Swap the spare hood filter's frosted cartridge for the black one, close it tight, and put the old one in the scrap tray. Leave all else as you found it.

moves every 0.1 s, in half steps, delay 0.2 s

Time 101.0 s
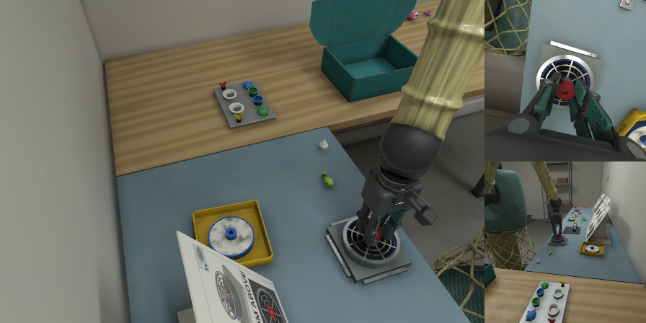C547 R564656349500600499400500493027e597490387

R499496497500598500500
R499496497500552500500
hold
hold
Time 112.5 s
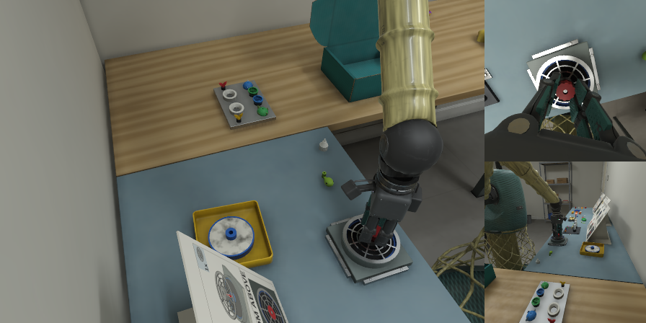C547 R563656349500600499547500588028e573528445

R502498501502604501500
R502498501502604501500e510466472
R502498501502606501500
R502498501502606501500e513462464
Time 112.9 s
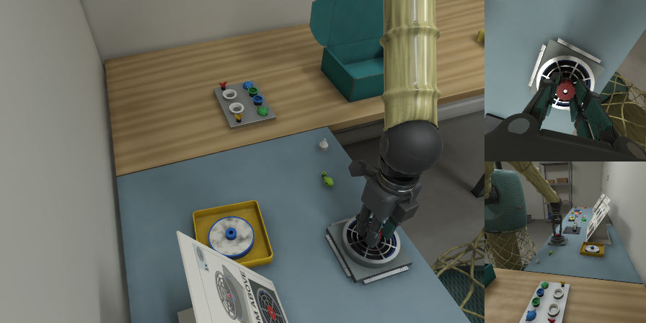C547 R563656349500600499593500537028e575522441

R502498501502604501500
R500498500502604501500e516458457
R500498500502606501500
R500498500502606501500e521456448
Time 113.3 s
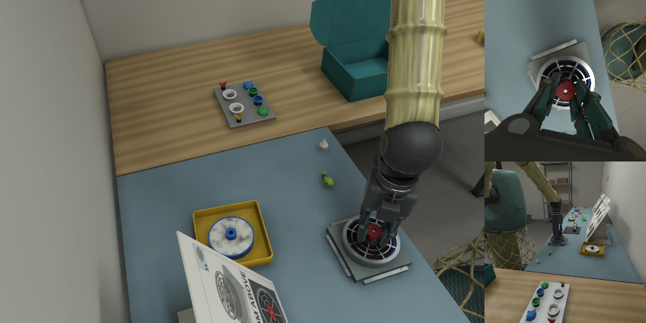C547 R563657349500600499587499450028e578513431

R500498500502604501500
R500498500502604501500e525454437
R500498500502604501500
R501496498502604501500e531456426
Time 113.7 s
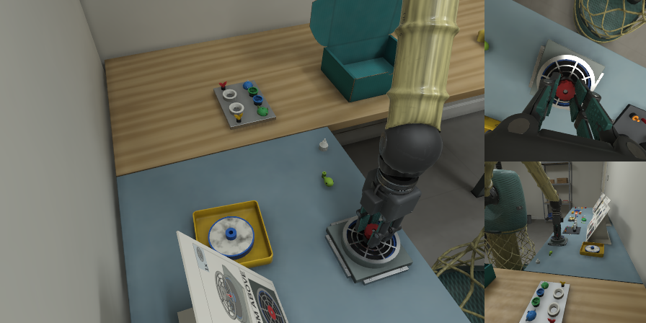C547 R563657349500600499533499406028e582506422

R501496498502596501500
R501496498502580501500
R499496497502568501500e522478451
R499496497502564501500
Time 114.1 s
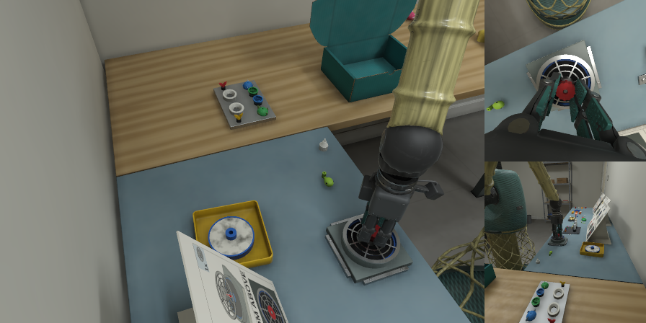C547 R564657349500600499451499413028e589496404

R499496497500564500500
R499496497500566500500
R499496497500558500500
R498496499500540500500e512490479
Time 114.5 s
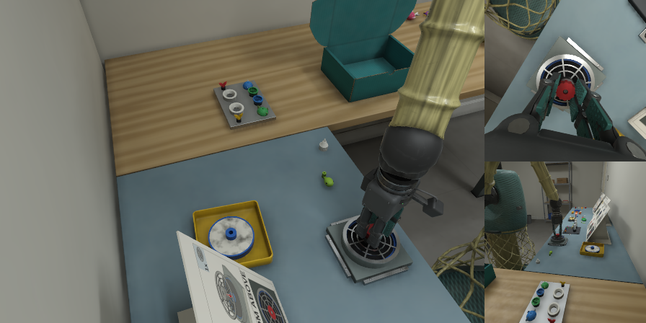C547 R564657349500600500416500446028e593492394

R498496499499526502500
R498496499499522502500
R499496497500522500500
R499496497500522500500
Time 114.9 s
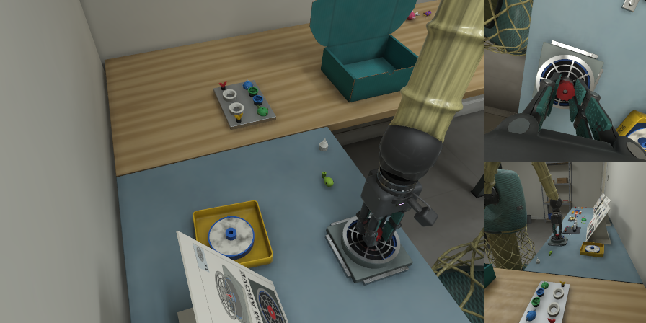C547 R564657349500600499405500470027e595491391

R498496499500524500500e506496489
R498496499500524500500
R499496497500524500500
R499496497499524502500
